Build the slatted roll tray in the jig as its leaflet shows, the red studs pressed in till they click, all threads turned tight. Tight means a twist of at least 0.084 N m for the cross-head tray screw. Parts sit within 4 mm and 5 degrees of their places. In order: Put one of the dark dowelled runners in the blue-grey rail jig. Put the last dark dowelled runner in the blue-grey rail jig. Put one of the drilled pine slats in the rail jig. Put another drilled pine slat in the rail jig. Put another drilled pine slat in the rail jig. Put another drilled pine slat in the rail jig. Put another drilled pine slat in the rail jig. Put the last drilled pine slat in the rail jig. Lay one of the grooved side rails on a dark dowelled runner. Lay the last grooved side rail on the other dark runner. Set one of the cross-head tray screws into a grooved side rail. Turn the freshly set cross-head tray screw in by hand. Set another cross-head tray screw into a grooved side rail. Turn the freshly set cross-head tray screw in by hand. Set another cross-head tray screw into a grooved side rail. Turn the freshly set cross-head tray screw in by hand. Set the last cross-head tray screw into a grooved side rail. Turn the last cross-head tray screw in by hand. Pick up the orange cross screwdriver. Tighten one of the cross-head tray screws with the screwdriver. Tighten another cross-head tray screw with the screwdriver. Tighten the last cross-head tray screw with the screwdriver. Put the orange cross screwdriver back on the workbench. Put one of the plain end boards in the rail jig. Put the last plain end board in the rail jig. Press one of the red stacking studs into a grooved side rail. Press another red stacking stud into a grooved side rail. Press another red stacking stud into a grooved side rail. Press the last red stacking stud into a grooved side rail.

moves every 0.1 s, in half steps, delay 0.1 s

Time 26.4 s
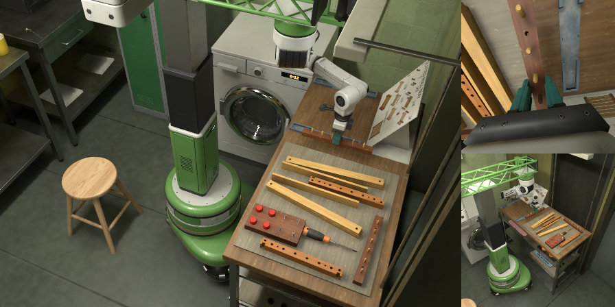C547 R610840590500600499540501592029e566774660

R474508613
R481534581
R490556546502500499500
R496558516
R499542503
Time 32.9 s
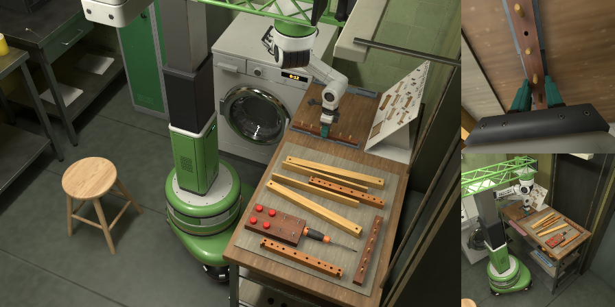C547 R604857614501600499541500591029e546766665

R498502501
hold
hold
R498502501502500503513
hold
hold
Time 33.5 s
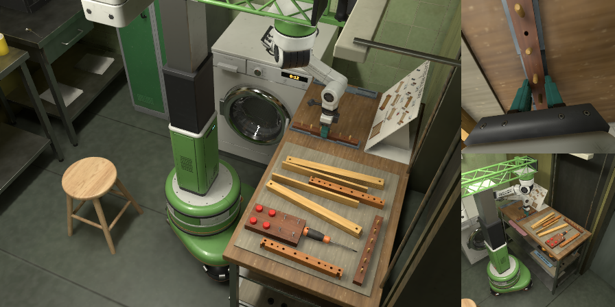C547 R604857615501600499541500591029e546767665

R500500500
hold
hold
R500492500
R500478500
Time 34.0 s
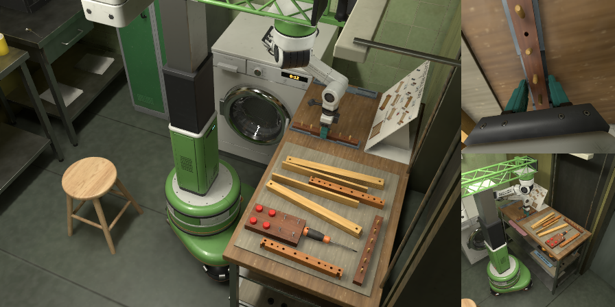C547 R604857615500600500540500591042e547767665

R501456490500502500500
R503436473500506500500
R509436444500516500500
R511456410500524500500
R515478384500532500500
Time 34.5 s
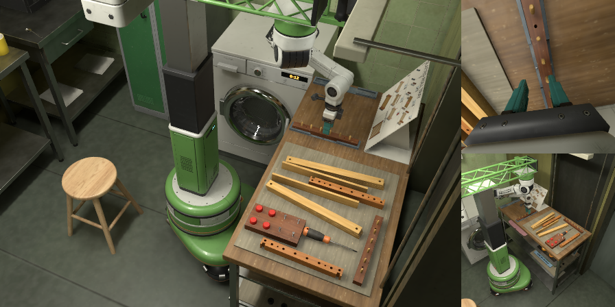C547 R605844606500600500548500588042e551763667

R515492377500536500500
R515498377500540500500
R514498375500540500500e614558430
R515500377500542500500e609556417
R515500377500544500500
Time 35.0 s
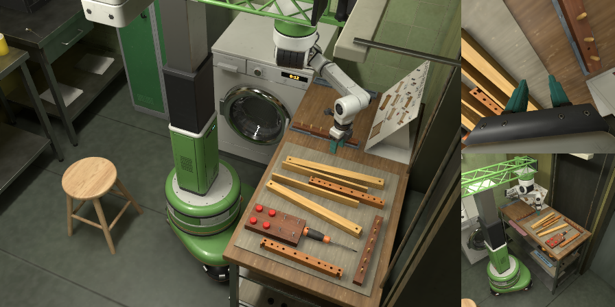C547 R609842574500600500574500567042e581776655

R515500377500544500500
R515500377499546498500
R515500377497548499500
R515498377497550499500
R517498376500550500500
